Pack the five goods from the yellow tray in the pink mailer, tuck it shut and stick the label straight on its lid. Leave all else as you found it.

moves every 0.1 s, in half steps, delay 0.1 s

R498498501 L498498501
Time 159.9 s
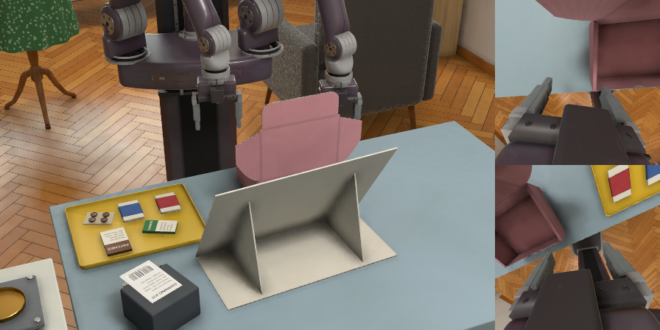C532 R477721655499600501400499490094e445611686 L555733672500600500400500490094e533614696

B499500506
B498500520
R498498504 B496499537
B495499551
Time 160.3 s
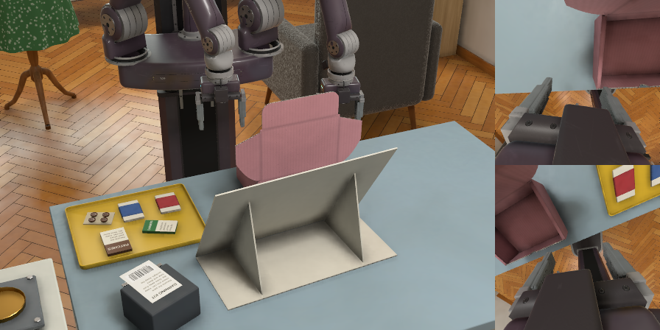C532 R482721657499600501401499484094e448611687 L559733678500600500401500484094e535614702

B494499559
B494499560
B495499552
B496499539
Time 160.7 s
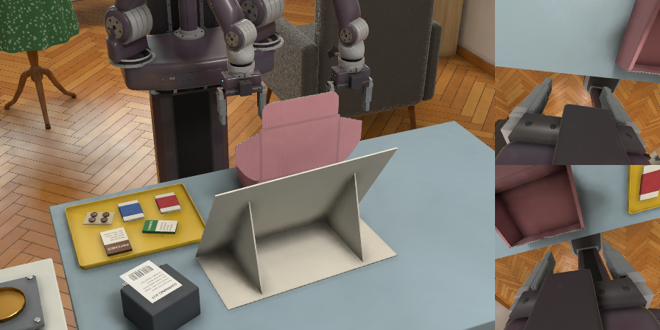C532 R495721666499600501405499467094e456611688 L567733700500600500405500468094e540614718

B498500522
hold
hold
hold
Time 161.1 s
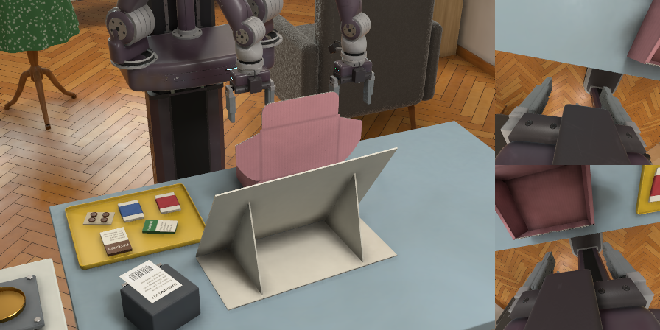C532 R497721668499600501407499464094e458611689 L569733704500600500407500464094e541614722

hold
hold
R484502488500500500480
R469506470
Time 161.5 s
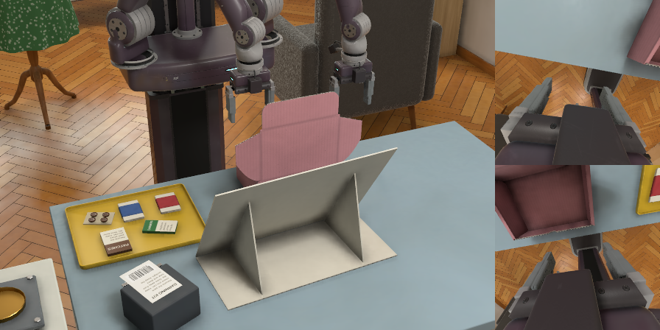C532 R496721667499600501407499464087e458611688 L569733704500600500407500464094e541614722

R451508452500498500500
R438512436
R430514427497498499500
R427516425
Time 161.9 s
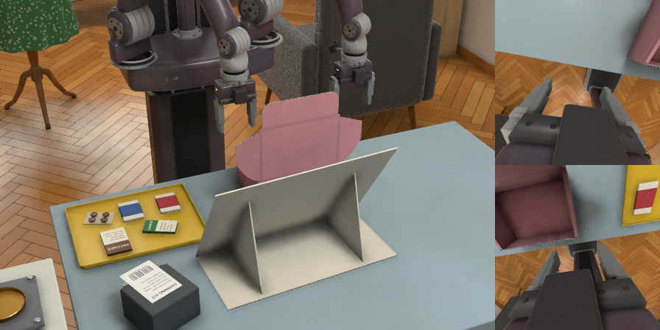C532 R484724653500600501407500463074e452612680 L568733704500600500407500464094e541614722

R425516426498498501500
R426514427498496501500
R425516426
R422520425498498501500
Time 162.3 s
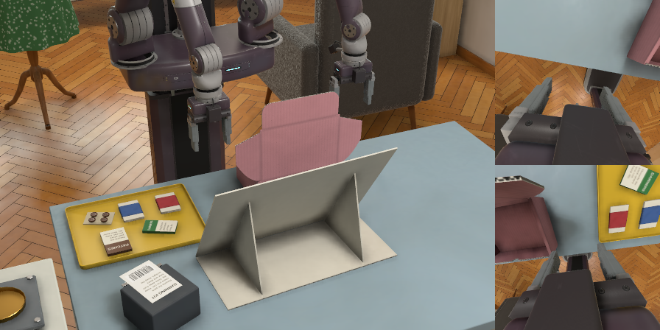C532 R469728637500600501408501461074e445615670 L569733704500600500407500464094e541614722

R424522428497498502500
R422522429497498502500
R423524431498496501500
R422526432
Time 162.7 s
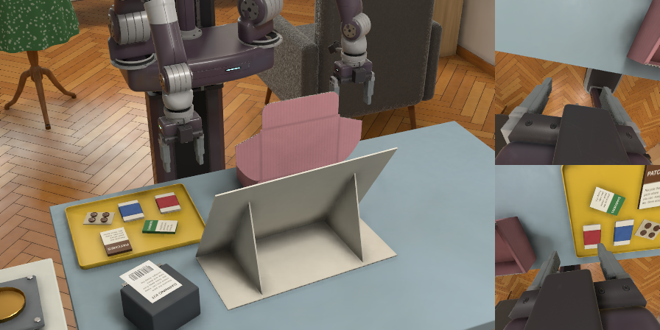C532 R453733621501600501409501459074e437620659 L568733704500600500407500464094e541614722

R422526432497498502500
R422526432497498502500
R422526432498498501500
R422526432498498501500
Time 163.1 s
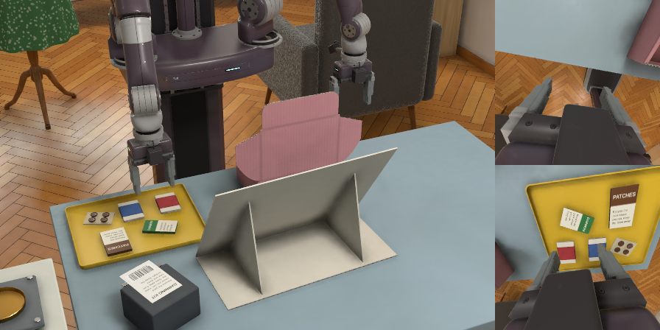C532 R436739606501600501410501457074e427629649 L568733704500600500407500464094e541614722

R422526432
R424526433497498502500
R431524440497496502500
R441518449
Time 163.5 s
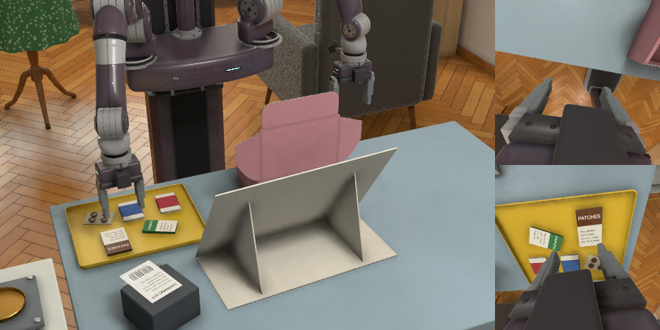C532 R421745592501600500410501456074e418639641 L568732704500600500407500464094e541614722

R457512465
R475508480498500501500
R490502490
R496498498
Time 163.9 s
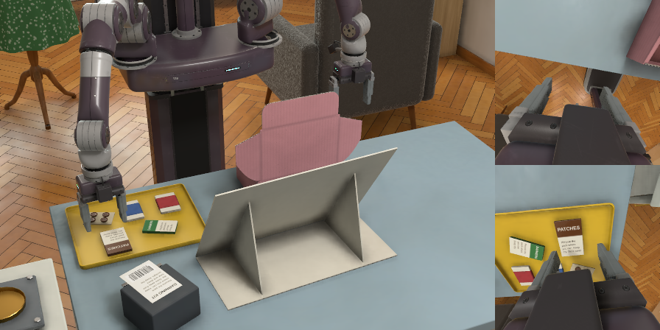C532 R414747586501600500411501455074e414645638 L568732704500600500407500464094e541614722

hold
hold
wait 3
R501496502
hold
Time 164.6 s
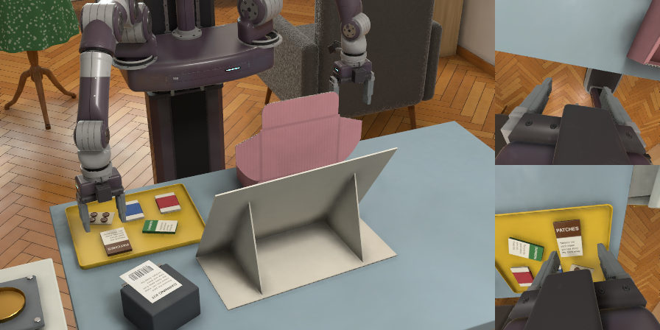C532 R414747586500600500411500455074e415645639 L568732704500600500407500464094e541614722

hold
hold
R510518506500506500500
R521536509500512500500
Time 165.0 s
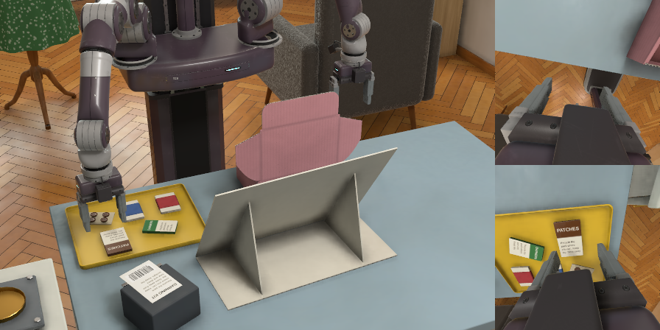C532 R415749586500600500410500457074e415646638 L568732704500600500407500464094e541614722

R521542509500510500500
R515538505500506500500
R507534505500504500500
R502528503
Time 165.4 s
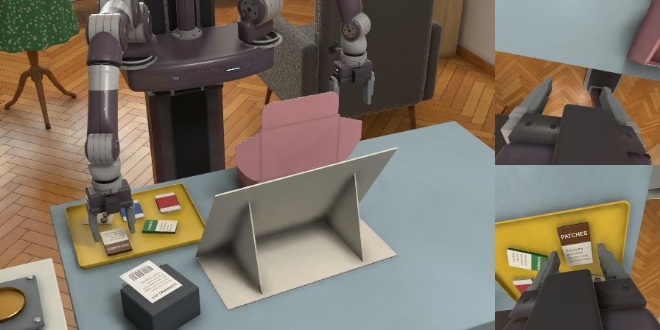C532 R419758587500600501407500462074e417652636 L568733704500600500407500464094e541614722

R499516503
hold
hold
R498498501500500500482
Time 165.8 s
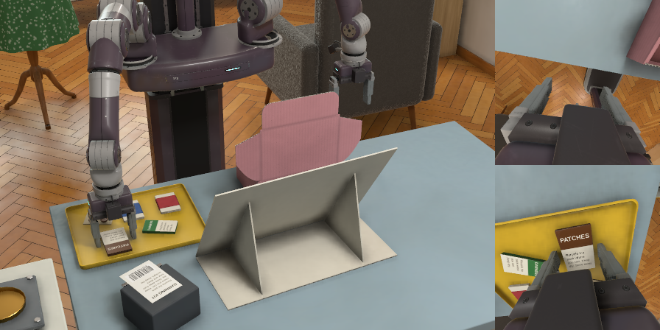C532 R419760587500600500407500462074e417653636 L568732704500600500407500464094e541614722

R498498501
hold
hold
R501498502499500498490
